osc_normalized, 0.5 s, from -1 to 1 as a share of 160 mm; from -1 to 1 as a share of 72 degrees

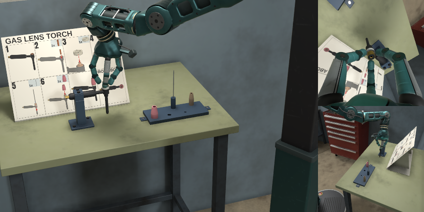R 617 108 1010, 3 19 -98, 16 97 19, 27, tips 0 -22 153, 19 11 153, -19 11 152. Base. Camera -671 1143 1771, 62 -63 -46, -72 -70 -2

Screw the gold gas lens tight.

[0.006, 0.002, 0.001, -0.001, 0.001, 0.758, 0.63, 0.000, 0.000, 0.000, 0.000, 0.000, 0.000, 0.000, 0.000, 0.000, 0.000, 0.000, 0.000]
